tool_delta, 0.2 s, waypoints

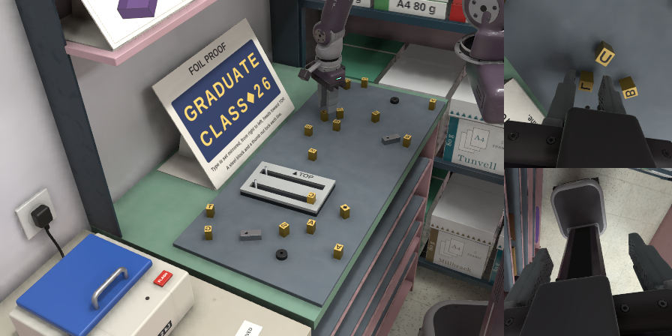R 752 631 1216, 0 100 0, 99 0 -12, 94. L 154 865 1380, 0 100 0, 47 0 -88, 30. Base. Camera 1783, -4 61 79, 100 7 0

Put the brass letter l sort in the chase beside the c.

R500500500 L500500515500500500500 B500500500
